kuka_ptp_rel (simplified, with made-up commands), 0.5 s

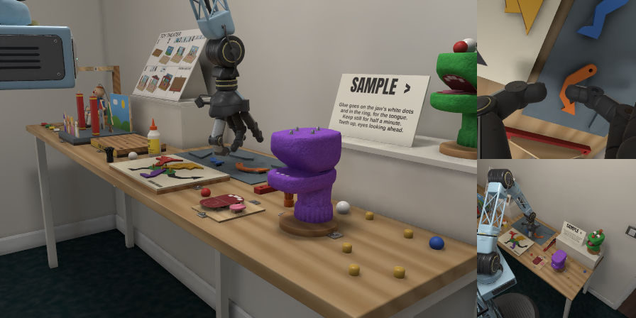R joints -47 50 -12 110 32 18 -31, 557 391 61, 6 6 -100, 76 64 9, 23, tips 0 -25 158, 30 123 158, 0 22 160, -30 124 157. Torso joints 607. Camera 186 -746 313, 32 92 -22, 94 -33 -1

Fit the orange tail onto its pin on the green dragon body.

PTP_REL {A1 -2.78, A2 3.60, A3 -5.57, A4 -3.79, A5 7.19, A6 2.08, A7 10.22}
GRIP(23.3)
